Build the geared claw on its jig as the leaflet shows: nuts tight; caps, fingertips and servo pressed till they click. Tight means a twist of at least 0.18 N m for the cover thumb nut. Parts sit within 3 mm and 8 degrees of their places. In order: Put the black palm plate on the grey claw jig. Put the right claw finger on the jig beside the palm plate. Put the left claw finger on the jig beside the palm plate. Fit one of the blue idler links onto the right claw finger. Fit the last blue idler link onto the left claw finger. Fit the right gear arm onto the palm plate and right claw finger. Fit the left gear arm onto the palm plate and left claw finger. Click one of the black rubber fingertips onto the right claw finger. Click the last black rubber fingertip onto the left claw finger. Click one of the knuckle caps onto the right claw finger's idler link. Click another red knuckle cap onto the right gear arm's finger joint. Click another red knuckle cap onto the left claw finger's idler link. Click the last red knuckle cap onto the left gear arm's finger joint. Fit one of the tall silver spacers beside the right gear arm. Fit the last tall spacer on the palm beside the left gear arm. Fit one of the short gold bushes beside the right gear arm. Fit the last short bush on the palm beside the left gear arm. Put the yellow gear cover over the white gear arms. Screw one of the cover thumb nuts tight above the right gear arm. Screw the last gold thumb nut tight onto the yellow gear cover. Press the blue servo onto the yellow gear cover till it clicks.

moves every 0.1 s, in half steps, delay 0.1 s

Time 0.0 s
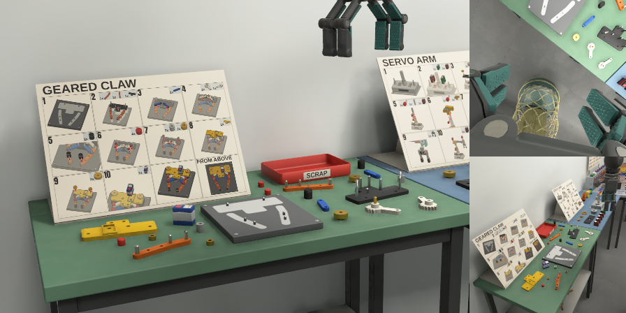C514 R553525509501600500577500564112e651403483

hold
B504500506
B514500521
R496502501 B526501538
R491506503 B533501550
R493504498 B535502553
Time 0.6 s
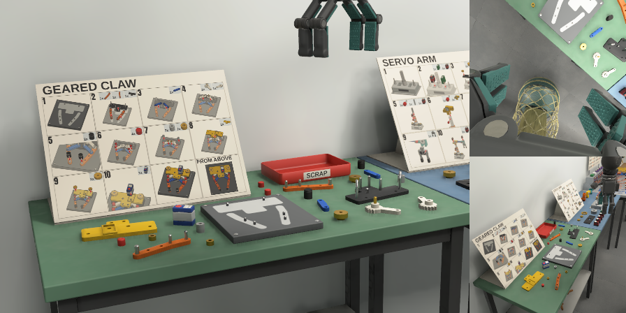C514 R539525505500600500572500570112e642403487

B532502548
B523501532
R503498500 B511500514
R507496503
hold
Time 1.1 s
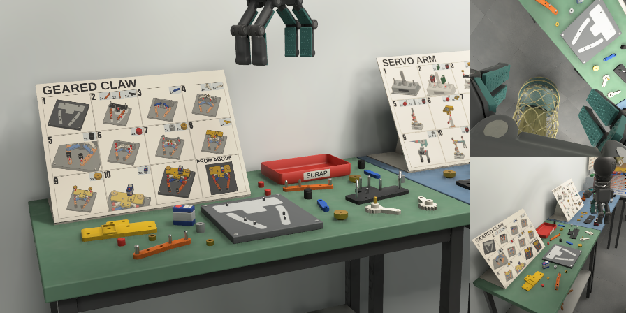C514 R518525498501600500563499578112e620404492

hold
hold
hold
hold
hold
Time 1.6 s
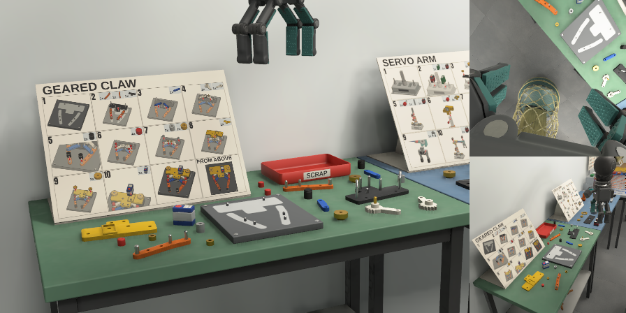C514 R518525498501600500563500578112e620404492

R500500500
hold
R501500502500502500480
R507508510500508500500
R514518524500516500500
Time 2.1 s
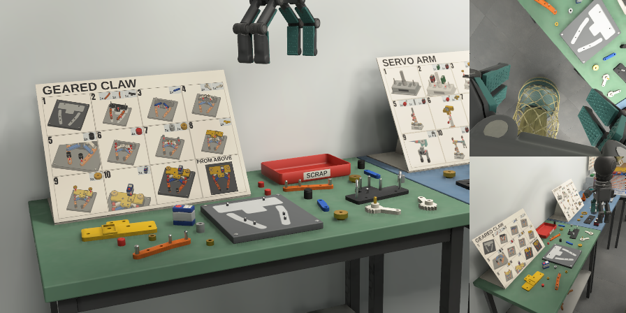C514 R519525498501600500564500577107e620403492

R525530541500524500500
R534540554500534500500
R545552569500546500500
R552562583500554500500
R554566589501558502500
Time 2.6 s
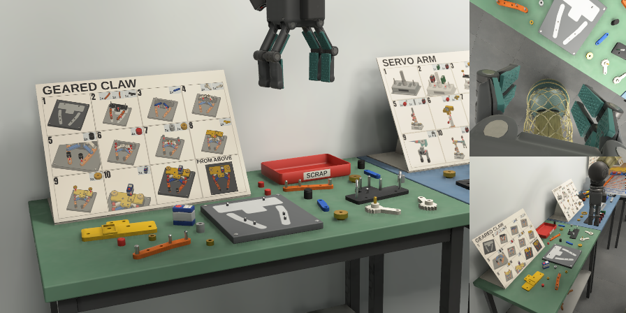C514 R528536513501600499585500553092e620404493

R556568593501560502500
R558566592502558499500e480516521
R556566590502558499500
R558568592502560499500
R558566592502560499500
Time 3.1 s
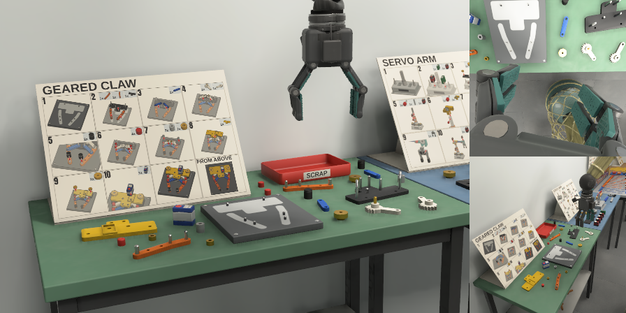C514 R543555538500600499600500499092e615407498

R556568590503558501500
R555568591503558501500
R556568593502560499500
R556566593500560500500
R555566588501558502500e481542564
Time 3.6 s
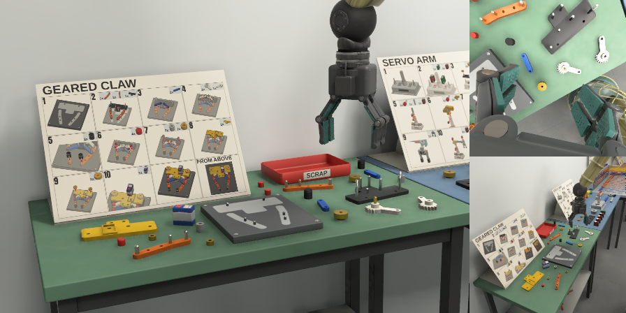C514 R559574562500600499584499445092e607416510

R553562585503554501500e483544560
R544554572502546499500e483542550
R534542557502538499500e485536539
R525530541502528499500
R518520526503518501500
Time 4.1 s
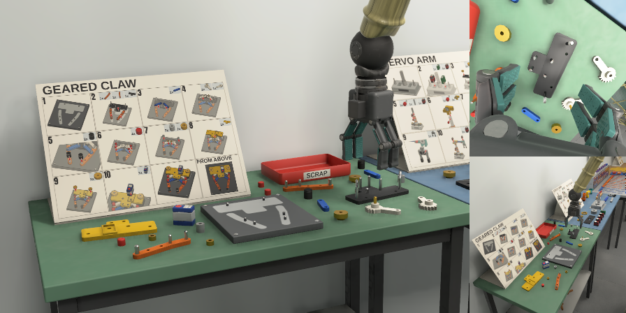C514 R571588582500600499552499415092e603428526

R507512514503508501500
R501506504
R499502498500500500500
hold
R500500500
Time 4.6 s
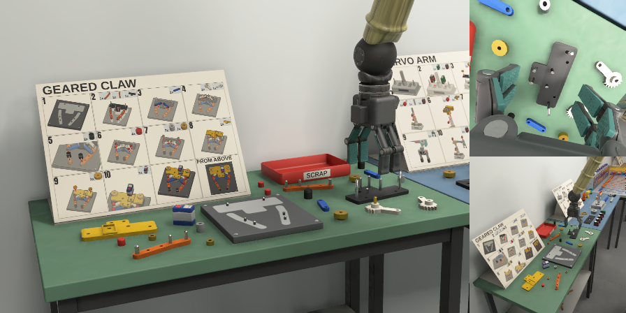C514 R573591585500600500547500412092e602430529

hold
R500504500
R500520500
R500538500
R501546502
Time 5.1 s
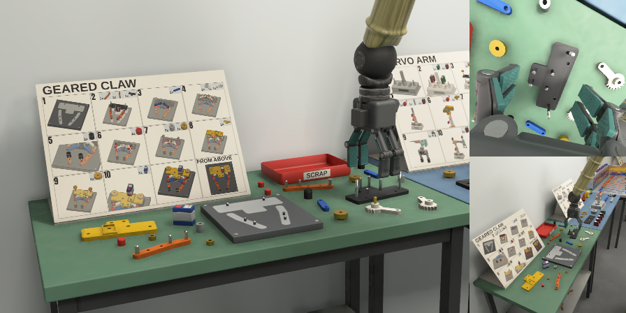C514 R573594585500600500547500412092e602432530

R503546501
R502538499
R502528499
R500518500
R499510498
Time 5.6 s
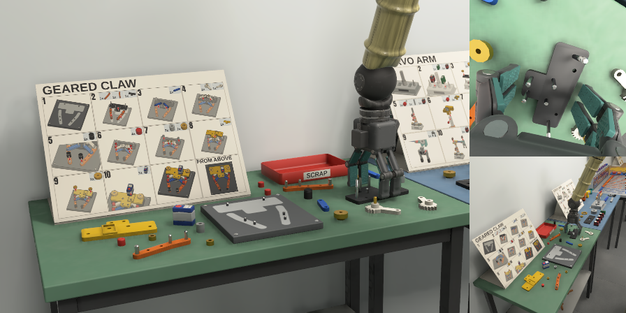C514 R573604585500600500547500412092e599439536

R499504498
hold
R502500499500500500460
R502500499500500500460
R500500500500500500460
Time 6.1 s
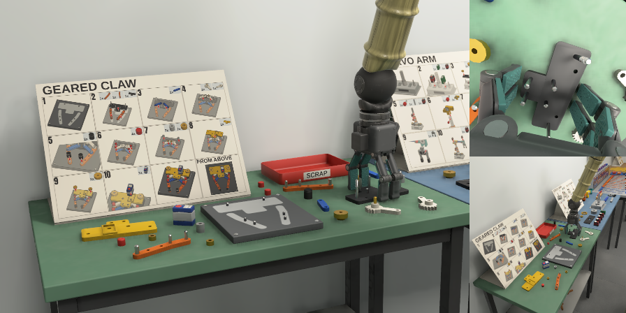C514 R573605585500600500547500412080e598440536

R498504501500500500460
R500502500500500500490
R500502500500500500490
R500502500500500500490
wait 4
R500478500
R499456498500496500500
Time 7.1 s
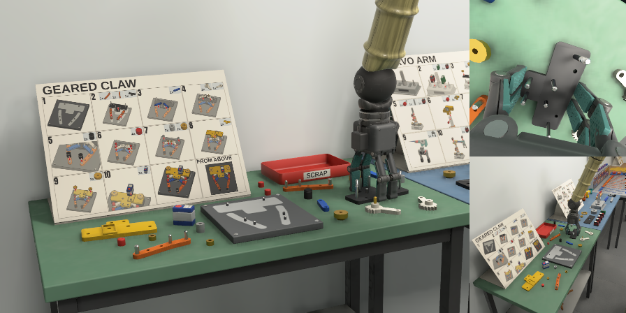C514 R573605585500600500547500412076e598440536

R488450493500480500500
R476462490502460499500
R459472487502442499500
R449476482500428500500
R438478477500420500500e517494510
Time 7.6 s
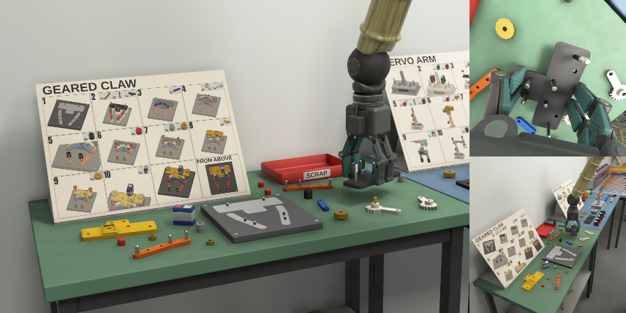C514 R568595583500600500570500428076e601433531

R434482475500418500500
R432488474500416500500
R429490474500416500500
R432490474500416500500
R432494474498416501500
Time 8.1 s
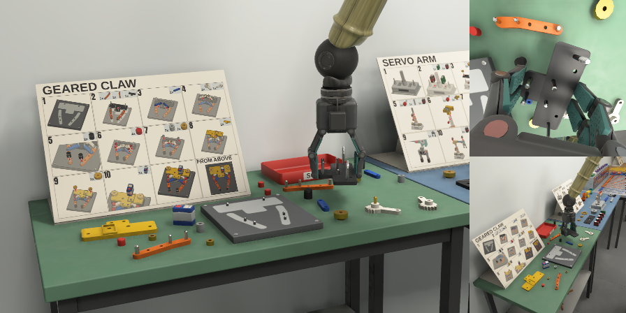C514 R548591576501600500600499507076e603434535

R432498474498416501500
R432498474501416502500
R432498474501416502500
R430500472500416500500e498536536
R432504474500416500500
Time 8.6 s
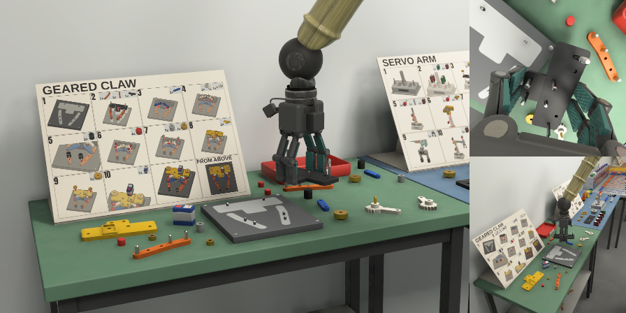C514 R532590570500600500569500572076e603440541

R433510476500418500500
R433510473501418502500
R437512475499422503500
R449516482499434503500
R462520487500446500500
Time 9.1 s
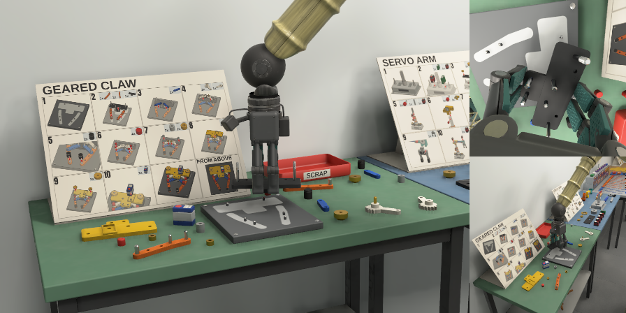C514 R512593563500600500492500600076e598454550

R476518490500460500500e492534517
R487514492501474502500e497522514
R495510496501488502500
R500506500
hold
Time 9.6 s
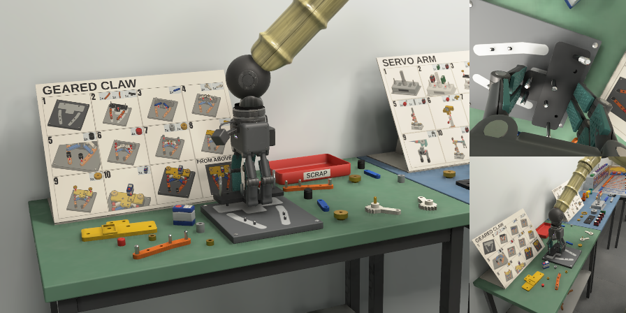C514 R507597561500600500465500594076e597460552

R500500500500500500500
hold
hold
hold
R500504500
R498508501499500498500
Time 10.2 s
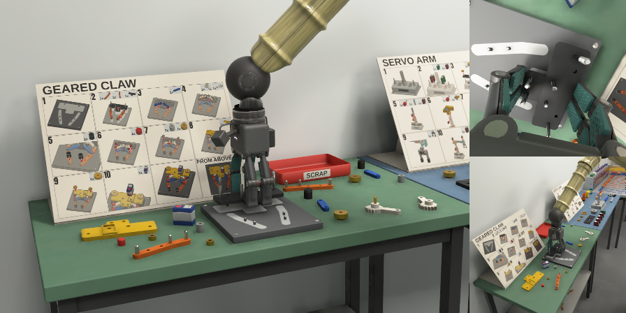C514 R507598561500600500465500594076e597460553

R498510504
R497508502
R500506500
R501506497
R500508500
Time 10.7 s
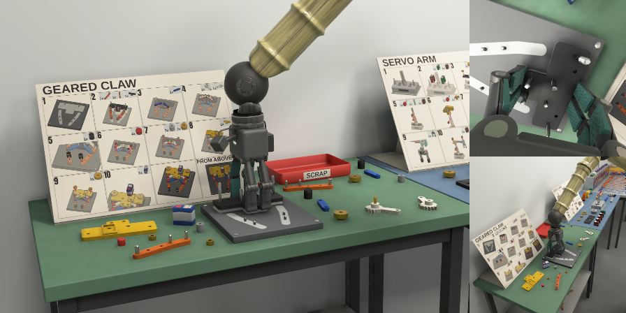C514 R507601562501600500465501594076e596462553

R500510500
R500508500
hold
hold
R502504499
R502502499501500502510
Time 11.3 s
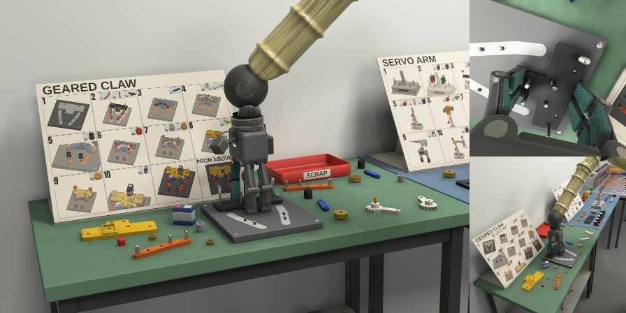C514 R507602562501600499465501594076e595463553

R502502499500500500509
hold
hold
hold
hold
R499484498
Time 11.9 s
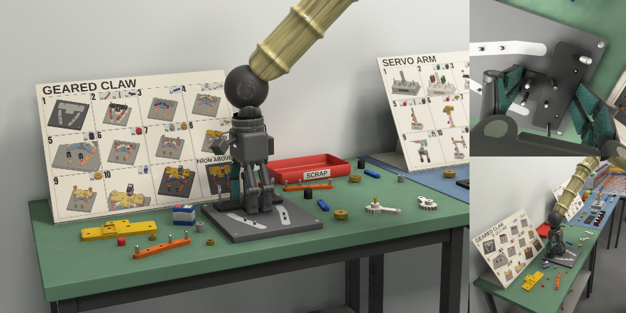C514 R507602562501600499465501594085e595463553

R499468498
R500456500
R500454500
R500450500
R501446502500500500460
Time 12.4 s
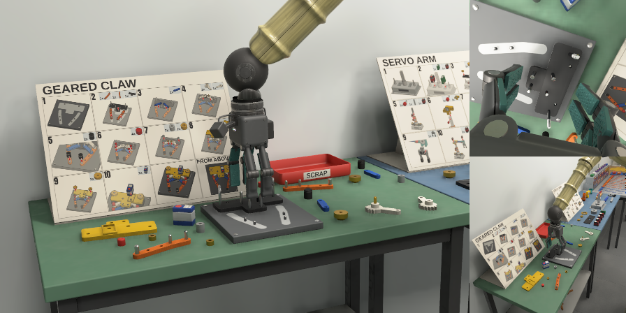C514 R507593562501600499465501594085e598458552

R515448514500504500460e533472506
R531454532500508500460e543474514
R553470556500514500460e553478522
R570482574500518500483e562482530
R580498586500518500500e564492536
